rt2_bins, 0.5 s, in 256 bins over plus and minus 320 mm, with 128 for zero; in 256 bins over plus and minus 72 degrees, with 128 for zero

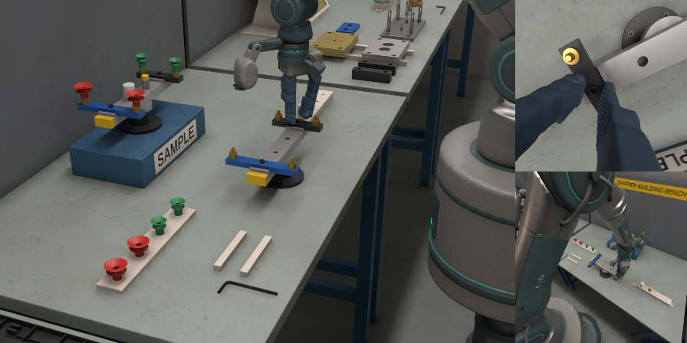R 507 -119 101, 0 0 -100, 71 71 0, 20. Base. Camera 52 1275 744, 32 -82 -47, -93 -35 -1

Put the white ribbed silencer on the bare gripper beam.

0 133 101 135 128 128 166 154 128 128 128
